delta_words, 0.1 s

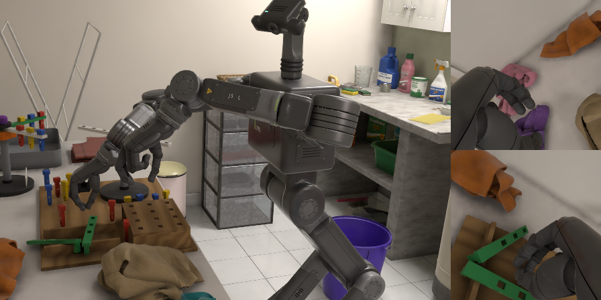R -358 602 1339, 0 100 0, -100 0 -9, 0, tips 15 43 123, 24 55 125, 6 56 124, -10 40 65, -21 39 58. L -169 418 1086, 0 100 0, 95 0 32, 30, tips 15 -24 124, 23 -69 125, 6 -69 125, -10 -41 66, -21 -39 59. Base. Camera 1542, 1 30 95, 100 -4 0

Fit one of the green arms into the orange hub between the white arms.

R left 1 down 18 away 9 tipaway 0 open 34t500479501i500517500m500515501r500500501l500500501 L right 0 open 1t500500500i500500500m499500500r500500500l500500499 B500500500
